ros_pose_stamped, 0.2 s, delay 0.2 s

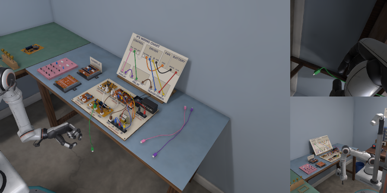R 539 43 611, 29 -89 -34, 95 31 2, 9, tips 24 45 155, 25 88 157, 9 62 105, -14 57 94, -31 56 85. Base. Camera 136 -671 1719, 62 42 -66, 63 -77 11
pose: {position: {x: 0.5385, y: 0.0432, z: 0.6110}, orientation: {x: 0.487, y: 0.658, z: -0.332, w: 0.469}}
gripper: {position: 0.0086}
thumb: {thumb_x: 0.0241, thumb_y: 0.0450, thumb_z: 0.1550}
index: {index_x: 0.0248, index_y: 0.0879, index_z: 0.1568}
middle: {middle_x: 0.0088, middle_y: 0.0618, middle_z: 0.1049}
ring: {ring_x: -0.0137, ring_y: 0.0573, ring_z: 0.0938}
little: {little_x: -0.0306, little_y: 0.0556, little_z: 0.0849}
base: {forward: 0.0000, left: 0.0000, turn_left: 0.000}

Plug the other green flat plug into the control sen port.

pose: {position: {x: 0.5470, y: 0.0368, z: 0.5795}, orientation: {x: 0.453, y: 0.609, z: -0.457, w: 0.464}}
gripper: {position: 0.0083}
thumb: {thumb_x: 0.0240, thumb_y: 0.0448, thumb_z: 0.1550}
index: {index_x: 0.0242, index_y: 0.0875, index_z: 0.1566}
middle: {middle_x: 0.0087, middle_y: 0.0621, middle_z: 0.1046}
ring: {ring_x: -0.0137, ring_y: 0.0573, ring_z: 0.0939}
little: {little_x: -0.0303, little_y: 0.0557, little_z: 0.0849}
